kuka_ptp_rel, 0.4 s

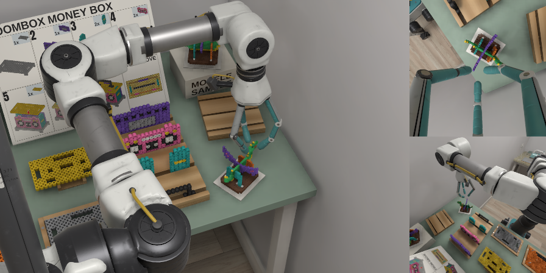R joints 105 -11 89 103 -104 -89 -31, 359 -525 933, -11 -2 -99, 48 -88 -3, 26, tips 0 -20 199, 16 10 199, -16 10 199. Torso joints 265. Base. Camera -527 -46 2101, 61 -25 -75, -37 -93 1

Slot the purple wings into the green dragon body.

PTP_REL {A1 0.72, A2 0.03, A3 -0.22, A4 -0.11, A5 -0.70, A6 -0.21, A7 0.00}
GRIP(34.7)
SET_torso({t1 -1.1})
